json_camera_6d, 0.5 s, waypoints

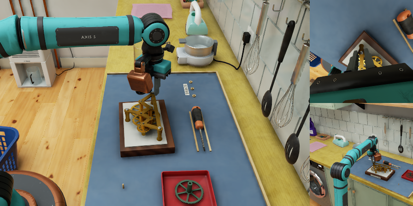R -6 -45 1033, -1 79 61, 87 30 -38, 17. Camera 694, 1 -80 -61
{"arm": {"position": [-0.006, -0.045, 1.033], "rotation": [0.485, -0.527, 0.698, 0.875, 0.300, -0.381], "gripper": 0.017}}

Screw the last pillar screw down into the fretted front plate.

{"arm": {"position": [-0.007, -0.044, 1.032], "rotation": [-0.690, -0.440, 0.574, 0.723, -0.416, 0.551], "gripper": 0.017}}
